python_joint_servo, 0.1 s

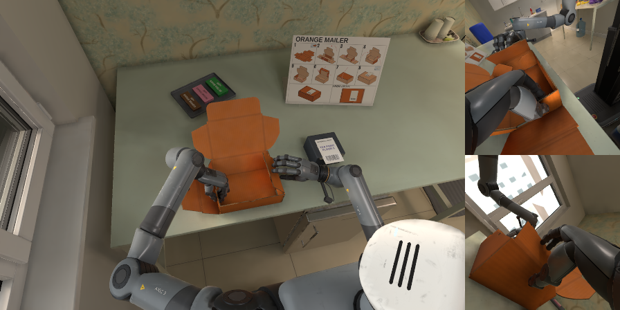R joints -2 14 -2 111 107 -62 -85, 504 -47 1092, 39 80 -44, 3 47 88, 74, tips 17 3 124, 28 94 124, 6 92 125, -17 91 121. L joints 32 56 -30 102 103 -89 -48, 472 190 1052, -28 2 -96, 5 100 0, 0, tips 17 -39 123, 24 -52 124, 6 -52 123, -13 -51 121. Torso joints 810. Base. Camera 78 243 1938, 53 -14 -84, -23 -97 2
right.servo_j([-0.033, 0.241, -0.033, 1.930, 1.863, -1.088, -1.479])
right.gripper.move(0.074)
right.move_thumb(0.017, 0.003, 0.124)
right.move_index(0.028, 0.094, 0.124)
right.move_middle(0.006, 0.092, 0.125)
right.move_ring(-0.017, 0.091, 0.121)
left.servo_j([0.559, 0.972, -0.528, 1.789, 1.798, -1.546, -0.833])
left.gripper.move(0.000)
left.move_thumb(0.017, -0.039, 0.123)
left.move_index(0.024, -0.052, 0.124)
left.move_middle(0.006, -0.052, 0.123)
left.move_ring(-0.013, -0.051, 0.121)
torso.move(0.810)
base.move(0.000, 0.000, 0.000)

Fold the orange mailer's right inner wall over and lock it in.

right.servo_j([0.018, 0.299, -0.091, 1.946, 1.767, -1.069, -1.378])
right.gripper.move(0.073)
right.move_thumb(0.017, 0.002, 0.124)
right.move_index(0.028, 0.093, 0.124)
right.move_ring(-0.016, 0.091, 0.121)
left.servo_j([0.556, 0.972, -0.529, 1.790, 1.794, -1.541, -0.833])
left.move_thumb(0.022, -0.069, 0.108)
left.move_index(0.022, -0.033, 0.114)
left.move_middle(0.006, -0.046, 0.120)
left.move_ring(-0.013, -0.047, 0.119)
